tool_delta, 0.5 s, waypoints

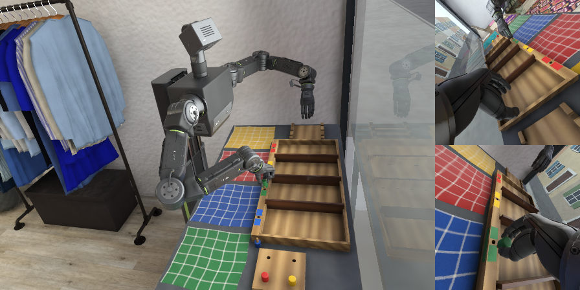R 73 761 988, 0 100 0, 66 0 75, 16, tips 12 24 104, 20 53 105, 5 54 105, -9 36 48, -18 35 44. L 331 673 1369, 0 100 0, 27 0 96, 39, tips 12 -14 104, 18 -65 105, 3 -65 105, -10 -66 102, -23 -67 92. Base. Camera 844, -7 49 87, 99 15 0

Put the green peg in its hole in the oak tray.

R507512510500500498485t500505499i499496499m500498499r500500500l500499501 L500500500500500500499t500500500i500500500m500500500r500501500l500500500 B500500500
